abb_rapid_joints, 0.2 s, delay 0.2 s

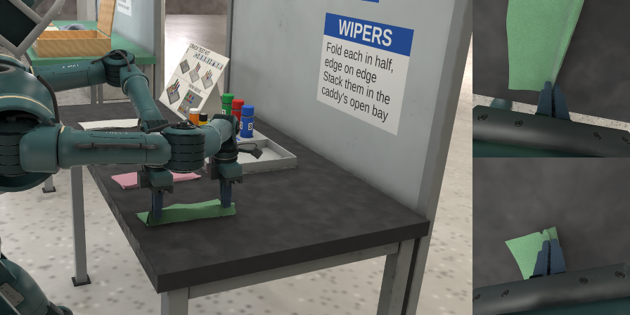R joints 89 18 -98 72 -92 79 -126, 559 -78 896, 7 1 -100, 0 -100 -1, 2. L joints 100 -1 -109 93 -81 71 -89, 371 -78 895, 0 1 -100, 0 -100 -1, 2. Torso joints 376. Base. Camera 0 -1247 1500, 42 84 -35, 90 -43 5
T_ROB_R: MoveAbsJ [89.0,18.1,-97.6,71.7,-91.6,79.4,-126.2], vmax, fine, tool0;
T_ROB_R: g_MoveTo 2.0;
T_ROB_L: MoveAbsJ [100.0,-0.9,-108.7,93.5,-80.9,71.2,-88.8], vmax, fine, tool0;
T_ROB_L: g_MoveTo 2.3;
Set_torso [376.4];
Set_base [0.0,0.0,0.0];

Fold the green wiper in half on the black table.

T_ROB_R: MoveAbsJ [88.0,20.8,-98.1,72.9,-92.3,78.2,-127.5], vmax, fine, tool0;
T_ROB_R: g_MoveTo 0.0;
T_ROB_L: MoveAbsJ [98.2,-4.5,-109.1,89.4,-81.5,70.8,-88.9], vmax, fine, tool0;
T_ROB_L: g_MoveTo 0.0;
